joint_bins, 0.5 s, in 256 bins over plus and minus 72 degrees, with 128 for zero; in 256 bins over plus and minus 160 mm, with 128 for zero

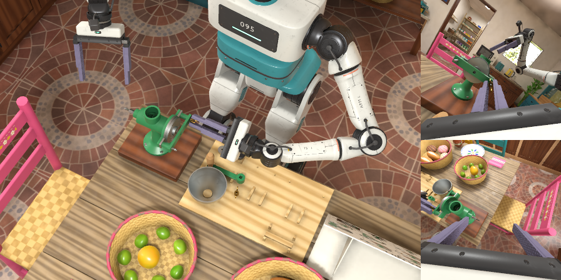R joints 63 61 -26 114 -94 102 18, 477 -292 280, 43 25 -87, 44 -90 -5, 128. L joints 30 47 -54 111 -39 33 -45, 400 -23 165, 10 -99 0, -71 -7 70, 14. Torso joints 315. Base. Camera 1128 524 1664, -41 -27 -87, -55 84 -1

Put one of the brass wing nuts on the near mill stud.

128 128 128 128 128 128 128 255 127 129 129 128 129 129 127 80 128 128 128 128
